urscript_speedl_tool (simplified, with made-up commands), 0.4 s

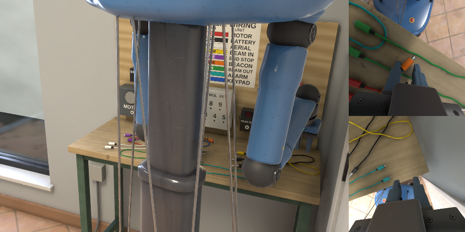R 467 514 1156, 20 92 33, 85 0 -52, 27. L 8 670 1397, 0 96 -28, -100 0 -1, 26. Base. Camera 699, 1 34 94, 100 -3 0

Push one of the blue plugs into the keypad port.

right: speedl(in_tool([0.000, 0.000, 0.000, 0.00, 0.00, 0.00]), a=5)
right: rq_move(183)
left: speedl(in_tool([0.018, -0.007, -0.075, 0.34, -0.14, -0.79]), a=5)
left: rq_move(185)
set_base([0.000, 0.000, 0.000])
